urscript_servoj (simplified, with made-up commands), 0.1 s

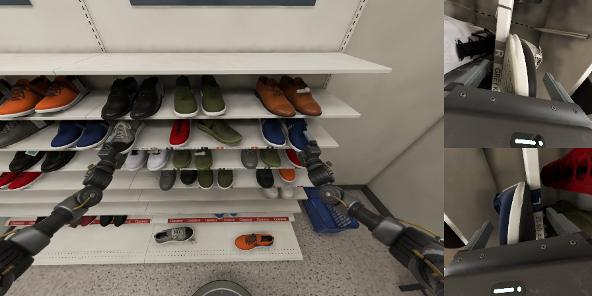R joints 30 46 -51 85 30 -12 -39, 717 -407 1046, 100 2 8, 8 0 -100, 110. L joints 24 50 -38 79 23 -4 -34, 703 509 1046, 100 2 8, -8 0 100, 110. Torso joints 827. Base. Head 0 42. Camera 132 0 1530, 74 0 -67, 0 -100 0
right: servoj([0.5287, 0.7951, -0.8838, 1.4825, 0.5288, -0.2146, -0.6725])
right: rq_move(1)
left: servoj([0.4217, 0.8743, -0.6641, 1.3857, 0.4006, -0.0633, -0.5971])
left: rq_move(0)
set_torso([0.827])
set_base([0.000, 0.000, 0.0000])
set_head([-0.0015, 0.7330])

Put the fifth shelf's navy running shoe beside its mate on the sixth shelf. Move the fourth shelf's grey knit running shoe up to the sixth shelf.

right: servoj([0.6125, 0.7582, -0.8818, 1.3906, 0.4180, -0.2303, -0.6372])
left: servoj([0.5261, 0.8377, -0.6820, 1.2922, 0.2947, -0.0760, -0.5895])
set_head([-0.0001, 0.7326])
